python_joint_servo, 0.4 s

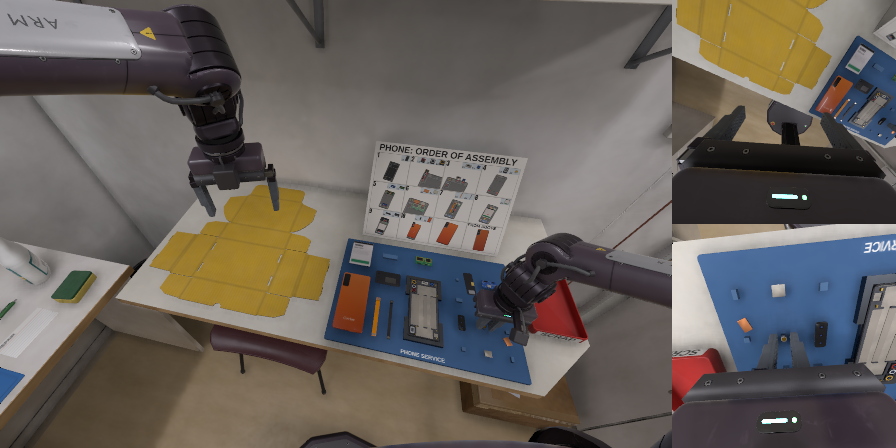R joints 72 80 -106 103 -57 -10 130, 359 -419 30, 0 0 -100, 34 94 0, 17. L joints 133 15 -131 88 -64 42 157, 536 111 339, 0 0 -100, 0 -100 0, 110. Torso joints 854. Base. Camera 135 -13 704, 67 -9 -74, -13 -99 0
right.servo_j([1.264, 1.404, -1.853, 1.794, -0.999, -0.177, 2.265])
right.gripper.move(0.017)
left.servo_j([2.318, 0.269, -2.293, 1.532, -1.120, 0.729, 2.736])
left.gripper.move(0.110)
torso.move(0.854)
base.move(0.000, 0.000, 0.000)

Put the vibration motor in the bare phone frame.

right.servo_j([1.262, 1.402, -1.854, 1.792, -0.998, -0.175, 2.264])
right.gripper.move(0.007)
base.move(0.000, 0.000, -0.001)
